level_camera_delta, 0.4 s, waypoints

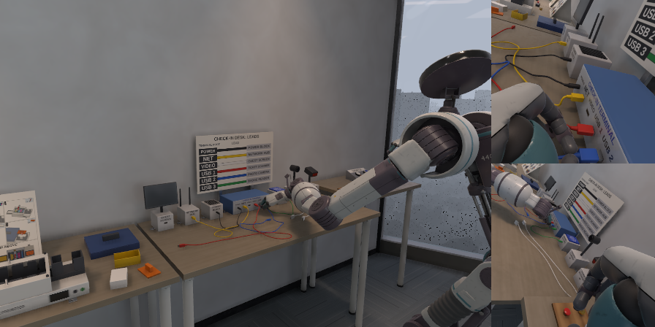R 943 338 1937, -18 98 7, -98 -18 5, 9, tips 24 37 133, 26 80 135, 8 54 93. L 111 597 1790, -44 66 60, 76 -7 64, 0, tips 23 -46 133, 28 -65 135, 9 -56 79. Base. Camera 1425, 0 18 98, 100 0 0

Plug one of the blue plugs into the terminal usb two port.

R499501501500500500499t500500500i500500500m500500500 L499501503501500498500t502490495i501510495m500500500 B500500500
